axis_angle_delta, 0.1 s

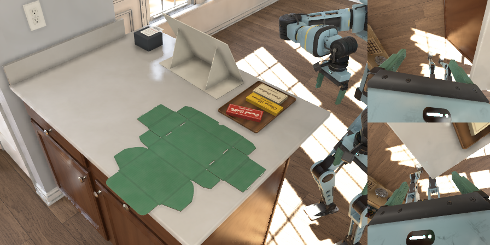R 272 -123 124, 0 0 -100, 0 -100 0, 110. L 530 276 165, 0 0 -100, 0 -100 0, 110. Base. Camera 1240 706 969, -28 -69 -66, -93 38 0

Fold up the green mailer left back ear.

right position: 0.1 0.0 0.0; rotation: -0.65 0.73 0.19 0.1
left position: 0.1 0.0 0.0
base: 1.9 3.4 -2.1
